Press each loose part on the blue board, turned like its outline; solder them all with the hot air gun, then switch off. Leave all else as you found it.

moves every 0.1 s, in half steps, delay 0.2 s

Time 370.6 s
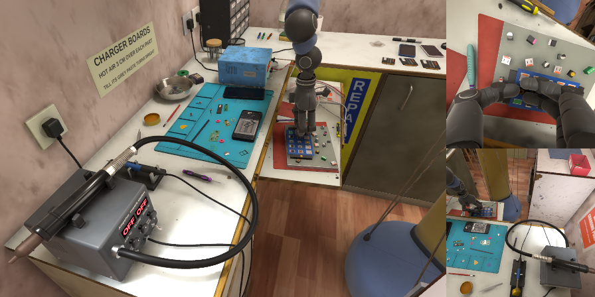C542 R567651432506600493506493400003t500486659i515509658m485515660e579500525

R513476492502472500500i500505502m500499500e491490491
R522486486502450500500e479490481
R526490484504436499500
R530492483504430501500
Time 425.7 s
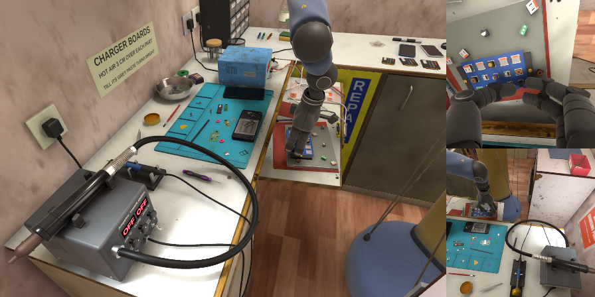C542 R557646406489599510463505407012t500481659i515517660m485515659e558514495

R588498458486456516500m500501500
R585504462486458514500
R572510468488464512500
R553514475491474509500e539526544
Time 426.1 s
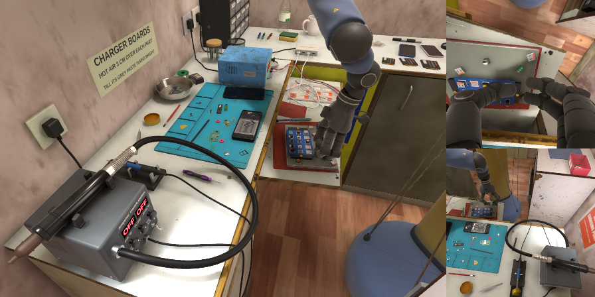C542 R575645397476597496494494400014t500481659i515517661m485517660e560519497

R528518485495486505500e528514534
R509520494
R502512498
R502502498
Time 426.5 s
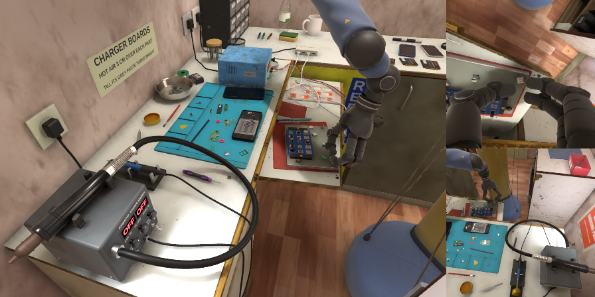C542 R584649393472595487511490401014t500481659i515517661m485517660e566525502

hold
R502498500
hold
hold
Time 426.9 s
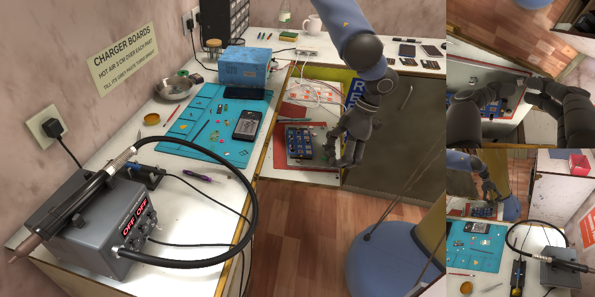C542 R584651393472595487510489401014t500481659i515517661m485517660e567526503

hold
R504502497500498500500
R502504498
R502506498
R502506498
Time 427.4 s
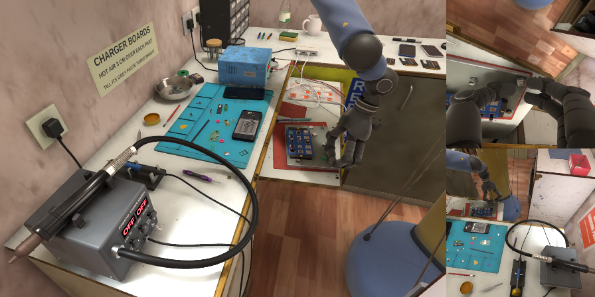C542 R584651393472595486511489401014t500481659i515517661m485517660e567526503

hold
hold
hold
hold
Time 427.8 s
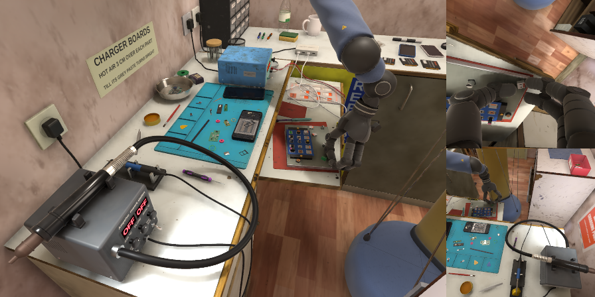C542 R584653393472595486511489401014t500481659i515517661m485517660e568527503

Rt500505500i500495500m500496500
Rm500495500
Rt500505500i500494500m500495500
Rt500504500i500494500m500495500
Rt500499499i500499499m500495500
Rt500499499m500495500
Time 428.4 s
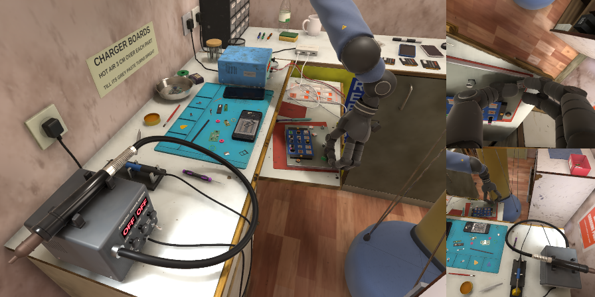C542 R584653393472595486511489401006t500485659i515514661m485512660e568527503

Rt500502498i500496497m500500499
Rt500504498i500496498m500500499
hold
Ri500495498
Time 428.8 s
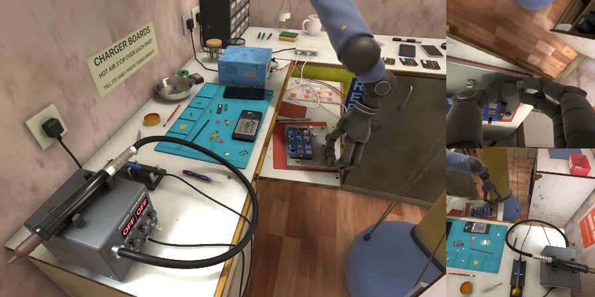C542 R584653393472595486511489401004t500484659i515513661m485508660e568527503

hold
hold
R502484500
R502470500500498500500
R501464506500492500500
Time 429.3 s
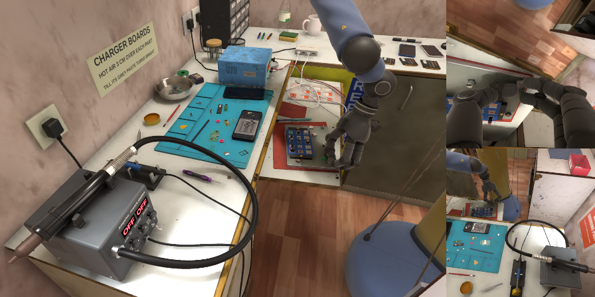C542 R584653393472595486511489401004t500485659i515513661m485509659e568527503

R498468514500484500500e521462543
R490478528500470500500e537448567
R484486539500458500500e556444584
R479490546500450500500e569448592
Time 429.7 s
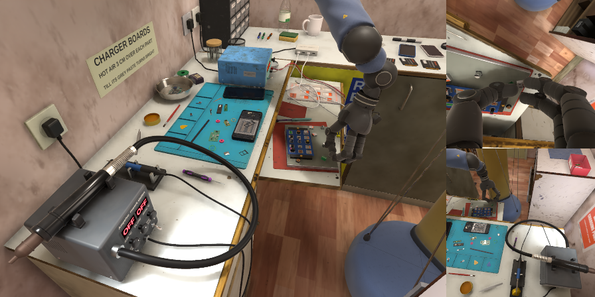C542 R583646395473595484517489402004t500485659i515513661m485509659e569522508

R476492552498444500500e575444589
R475494559498438500500e575448579
R470498564500432500500e565452567
R468502568500428498500
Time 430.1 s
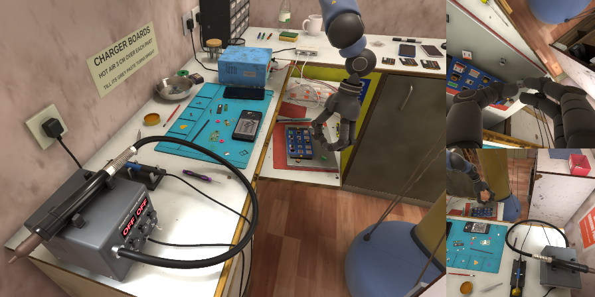C542 R579645405480595476551489415004t500485659i515513661m485509659e581511525

R470504564500432498500
R476506554500442500500
R485514533500462500500
R494518513500482500500
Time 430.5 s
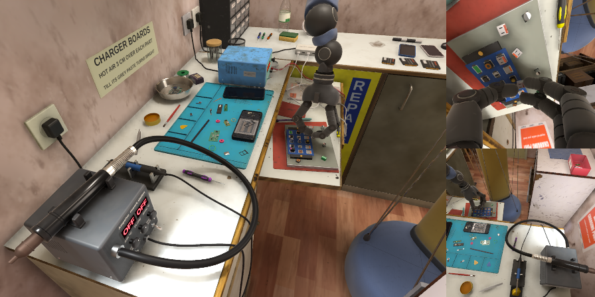C542 R573645417494595469584488447004t500485659i515513661m485509659e593502536

R500514502
R502504500
hold
R502498500
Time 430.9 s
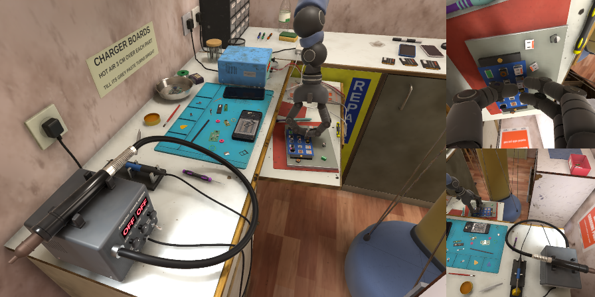C542 R570649424502595468594488469004t500485659i515513661m485509659e593502536

hold
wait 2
R502500500500498500500t500504498i500494497
R502502502500496500500t500505498i500493497m500499499
R504504501500496502500
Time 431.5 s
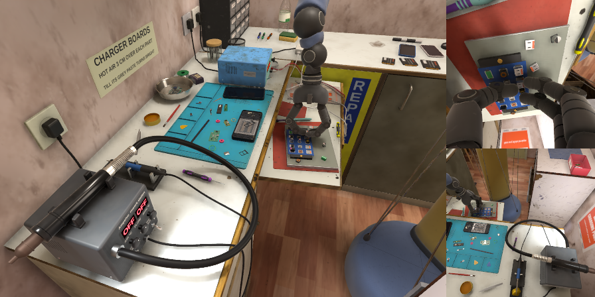C542 R570649424501595468594488469004t500485659i515513661m485509659e593502536

R504504499t500506497i500493496
R502504500502498500500i500492496m500499500
R502504500
R502502500500500500500t500505497
